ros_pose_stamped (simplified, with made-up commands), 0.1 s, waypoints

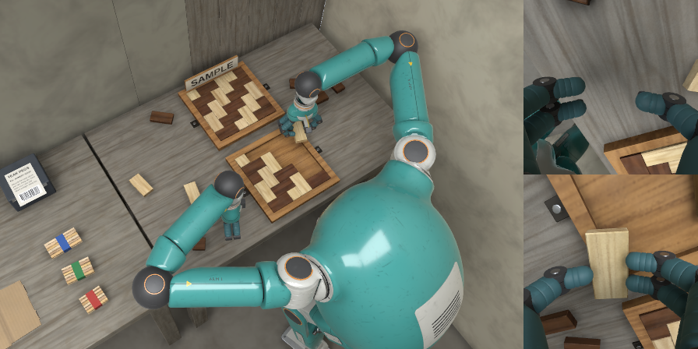R 426 -174 53, 0 -1 -100, 54 84 0, 28, tips 0 -24 130, 12 21 131, -12 21 131. L 362 186 41, 0 0 -100, 80 -60 0, 43, tips 0 31 130, 12 -30 131, -12 -30 131. Base. Camera -52 590 1423, 29 -37 -88, -72 -69 5
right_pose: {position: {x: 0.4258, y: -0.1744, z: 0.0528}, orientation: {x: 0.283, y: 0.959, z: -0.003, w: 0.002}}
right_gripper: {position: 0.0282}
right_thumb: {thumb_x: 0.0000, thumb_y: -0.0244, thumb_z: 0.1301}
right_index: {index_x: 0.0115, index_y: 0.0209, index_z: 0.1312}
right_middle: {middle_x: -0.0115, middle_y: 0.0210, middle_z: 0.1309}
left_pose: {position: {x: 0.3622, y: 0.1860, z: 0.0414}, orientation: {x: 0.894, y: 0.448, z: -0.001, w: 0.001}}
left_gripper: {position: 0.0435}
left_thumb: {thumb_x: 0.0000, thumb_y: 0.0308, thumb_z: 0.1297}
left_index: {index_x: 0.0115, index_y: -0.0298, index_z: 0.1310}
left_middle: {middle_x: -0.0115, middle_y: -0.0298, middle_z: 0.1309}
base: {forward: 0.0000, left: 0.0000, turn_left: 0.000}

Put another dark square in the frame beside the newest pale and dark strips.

right_pose: {position: {x: 0.3573, y: -0.1171, z: 0.0473}, orientation: {x: 0.164, y: 0.986, z: 0.000, w: -0.003}}
right_gripper: {position: 0.0140}
right_thumb: {thumb_x: 0.0000, thumb_y: -0.0190, thumb_z: 0.1276}
right_index: {index_x: 0.0115, index_y: 0.0167, index_z: 0.1294}
right_middle: {middle_x: -0.0115, middle_y: 0.0168, middle_z: 0.1292}
left_pose: {position: {x: 0.3830, y: 0.2635, z: 0.0376}, orientation: {x: 0.918, y: 0.397, z: 0.000, w: -0.001}}
left_thumb: {thumb_x: 0.0000, thumb_y: 0.0302, thumb_z: 0.1297}
left_index: {index_x: 0.0115, index_y: -0.0299, index_z: 0.1309}
left_middle: {middle_x: -0.0115, middle_y: -0.0299, middle_z: 0.1308}
base: {forward: 0.0000, left: -0.0004, turn_left: 0.001}
